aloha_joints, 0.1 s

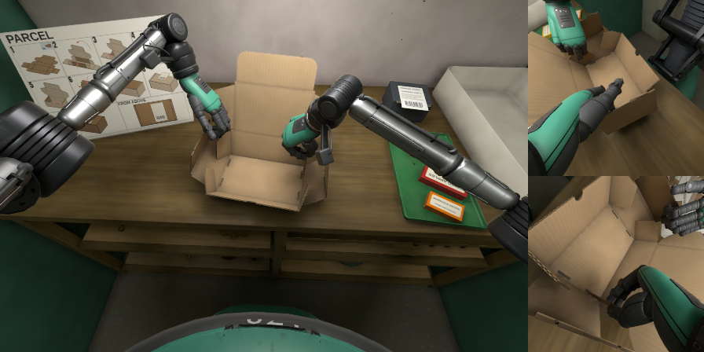R joints 54 32 -60 96 51 -75 -30, 511 -79 77, 23 -37 -90, 24 92 -31, 0, tips 14 37 124, 23 51 125, 6 51 125, -10 43 56, -22 42 51. L joints 69 22 -51 50 77 -105 -71, 533 198 118, -23 34 -91, 19 94 30, 0, tips 65 -96 79, 23 -80 105, 5 -84 111, -13 -79 106, -32 -69 91. Torso joints 295. Base. Head 3 50. Camera 108 4 540, 58 4 -82, 6 -100 0
[1.206, 0.383, -0.897, 0.866, 1.340, -1.835, -1.246, 0.00, 0.065, -0.096, 0.079, 0.023, -0.080, 0.105, 0.005, -0.084, 0.111, -0.013, -0.079, 0.106, -0.032, -0.069, 0.091, 0.941, 0.553, -1.049, 1.684, 0.888, -1.301, -0.531, 0.00, 0.014, 0.037, 0.124, 0.023, 0.051, 0.125, 0.006, 0.051, 0.125, -0.010, 0.043, 0.056, -0.022, 0.042, 0.051, 0.295, 0.000, 0.000, 0.000, 0.056, 0.879]

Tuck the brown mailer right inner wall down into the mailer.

[1.225, 0.358, -0.907, 0.813, 1.333, -1.839, -1.282, 0.00, 0.065, -0.096, 0.079, 0.023, -0.080, 0.105, 0.005, -0.084, 0.111, -0.013, -0.079, 0.106, -0.032, -0.069, 0.092, 0.941, 0.565, -1.065, 1.699, 0.873, -1.296, -0.504, 0.00, 0.015, 0.050, 0.120, 0.022, 0.047, 0.123, 0.006, 0.046, 0.122, -0.010, 0.042, 0.056, -0.022, 0.042, 0.051, 0.295, 0.000, 0.000, -0.001, 0.056, 0.879]
